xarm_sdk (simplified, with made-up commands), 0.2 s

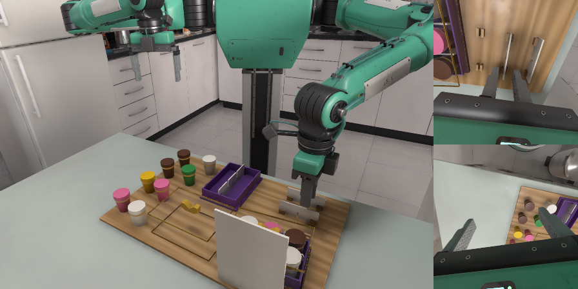R 435 -281 261, 1 0 -100, 0 100 0, 110. L 695 134 75, 0 1 -100, -92 39 1, 24. Base. Camera 1206 45 469, -86 -18 -47, -18 98 -4
right.set_servo_cartesian([434.8, -281.0, 260.6, 179.8, 0.5, 180.0])
right.set_gripper_position(850)
left.set_servo_cartesian([694.6, 133.8, 74.9, 179.7, 0.2, -112.8])
left.set_gripper_position(187)
base.move(0.0, 0.0, 0.0)

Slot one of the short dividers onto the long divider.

right.set_servo_cartesian([434.9, -280.8, 260.6, 179.8, 0.5, 180.0])
left.set_servo_cartesian([694.9, 133.7, 62.0, 180.1, 0.1, -112.3])
left.set_gripper_position(125)
base.move(0.1, 0.0, 0.0)
